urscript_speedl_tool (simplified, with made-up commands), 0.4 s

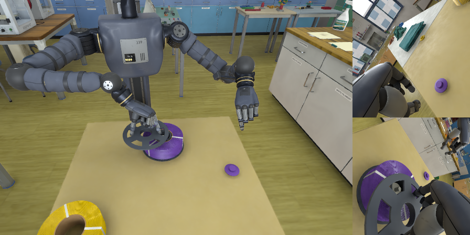R -112 523 586, 3 95 -32, 100 -1 8, 64, tips 15 -7 124, 16 98 126, 6 45 63, -10 42 56, -22 42 51. L 240 470 568, 14 94 -31, 28 26 92, 7, tips 15 -31 124, 15 -63 126, 7 -44 74, -10 -40 66, -22 -39 59. Base. Camera 621, 0 61 79, 100 -1 0

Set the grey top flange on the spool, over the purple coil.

right: speedl(in_tool([0.049, 0.131, 0.010, -0.11, -0.01, -0.25]), a=5)
right: rq_move(126)
right: set_thumb([0.000, 0.000, 0.000])
right: set_index([0.000, 0.000, 0.000])
right: set_middle([0.000, 0.000, 0.000])
right: set_ring([0.000, 0.000, 0.000])
right: set_little([0.000, 0.000, 0.000])
left: speedl(in_tool([0.000, 0.000, 0.000, 0.00, 0.00, 0.00]), a=5)
left: rq_move(235)
left: set_thumb([0.000, 0.000, 0.000])
left: set_index([0.000, 0.000, 0.000])
left: set_middle([0.000, 0.000, 0.000])
left: set_ring([0.000, 0.000, 0.000])
left: set_little([0.000, 0.000, 0.000])
set_base([0.000, 0.000, 0.000])
